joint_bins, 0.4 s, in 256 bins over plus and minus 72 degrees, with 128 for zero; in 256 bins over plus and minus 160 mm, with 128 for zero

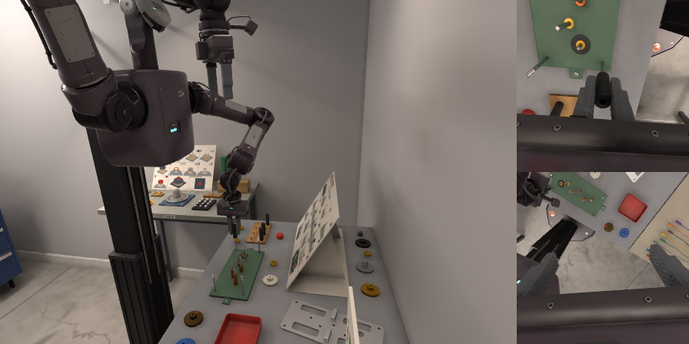R joints 171 31 -122 117 -80 66 125, 333 -138 606, 0 1 -100, 59 -81 -1, 110. L joints 67 31 -114 118 -66 -34 84, 254 97 97, -1 0 -100, -100 0 1, 16. Torso joints 937. Base. Camera 579 -796 622, -23 93 -30, 97 22 -5

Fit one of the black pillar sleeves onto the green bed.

128 128 128 128 128 128 128 255 121 125 122 114 143 125 115 0 129 128 128 128
